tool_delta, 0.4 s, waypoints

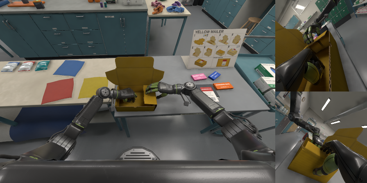R 91 556 371, -69 72 4, -72 -69 6, 72, tips 14 4 126, 21 90 126, 4 92 125, -12 89 122, -28 90 108. L -29 615 363, 32 94 11, -90 34 -29, 0, tips 21 -44 80, 18 -44 123, 6 -43 74, -10 -40 66, -22 -38 60. Base. Head 0 54. Camera 1429, 0 81 59, 100 0 0

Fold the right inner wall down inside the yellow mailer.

R500496502500500500496t500503500i500499500m500500500r500499500l500500501 L502507508497501501500t501499500i502510495m500500500r500500500l500500500 B500500500 E497499
